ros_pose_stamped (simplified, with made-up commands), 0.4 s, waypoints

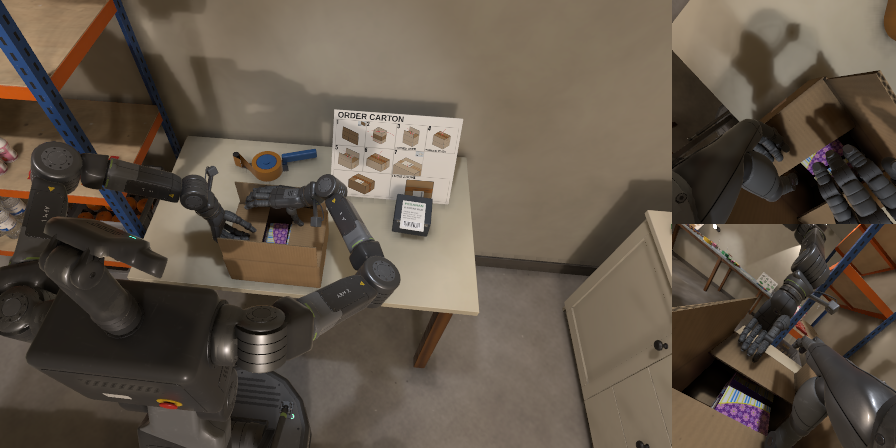R 484 -124 973, 0 41 -91, 1 91 41, 96, tips 15 -37 106, 21 130 107, 4 131 108, -12 131 105, -30 124 85. L 428 -60 962, 0 -84 -54, -1 -54 84, 30, tips 15 -24 124, 21 -73 126, 4 -65 124, -12 -70 121, -28 -72 109. Base. Camera -267 -393 2047, 57 6 -82, 11 -99 0
right_pose: {position: {x: 0.4842, y: -0.1239, z: 0.9731}, orientation: {x: 0.006, y: 0.978, z: 0.207, w: 0.001}}
right_gripper: {position: 0.0960}
right_thumb: {thumb_x: 0.0151, thumb_y: -0.0368, thumb_z: 0.1055}
right_index: {index_x: 0.0211, index_y: 0.1302, index_z: 0.1066}
right_middle: {middle_x: 0.0038, middle_y: 0.1308, middle_z: 0.1081}
right_ring: {ring_x: -0.0124, ring_y: 0.1307, ring_z: 0.1047}
right_little: {little_x: -0.0303, little_y: 0.1241, little_z: 0.0846}
left_pose: {position: {x: 0.4279, y: -0.0595, z: 0.9625}, orientation: {x: 0.878, y: -0.007, z: 0.002, w: 0.479}}
left_gripper: {position: 0.0295}
left_thumb: {thumb_x: 0.0150, thumb_y: -0.0243, thumb_z: 0.1243}
left_index: {index_x: 0.0209, index_y: -0.0729, index_z: 0.1263}
left_middle: {middle_x: 0.0041, middle_y: -0.0647, middle_z: 0.1243}
left_ring: {ring_x: -0.0124, ring_y: -0.0699, ring_z: 0.1214}
left_little: {little_x: -0.0277, little_y: -0.0719, little_z: 0.1093}
base: {forward: 0.0000, left: 0.0000, turn_left: 0.000}

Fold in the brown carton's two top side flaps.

right_pose: {position: {x: 0.4839, y: -0.1160, z: 0.9373}, orientation: {x: 0.007, y: 0.995, z: 0.103, w: -0.002}}
right_thumb: {thumb_x: 0.0143, thumb_y: -0.0352, thumb_z: 0.1070}
right_index: {index_x: 0.0211, index_y: 0.1307, index_z: 0.1066}
right_middle: {middle_x: 0.0041, middle_y: 0.1308, middle_z: 0.1087}
right_little: {little_x: -0.0302, little_y: 0.1255, little_z: 0.0837}
left_pose: {position: {x: 0.4271, y: -0.0557, z: 0.9579}, orientation: {x: 0.893, y: -0.006, z: 0.001, w: 0.449}}
left_gripper: {position: 0.0329}
left_thumb: {thumb_x: 0.0154, thumb_y: -0.0251, thumb_z: 0.1240}
left_index: {index_x: 0.0209, index_y: -0.0697, index_z: 0.1253}
left_middle: {middle_x: 0.0033, middle_y: -0.0761, middle_z: 0.1263}
left_ring: {ring_x: -0.0124, ring_y: -0.0694, ring_z: 0.1214}
left_little: {little_x: -0.0277, little_y: -0.0718, little_z: 0.1093}
base: {forward: 0.0000, left: -0.0002, turn_left: 0.000}
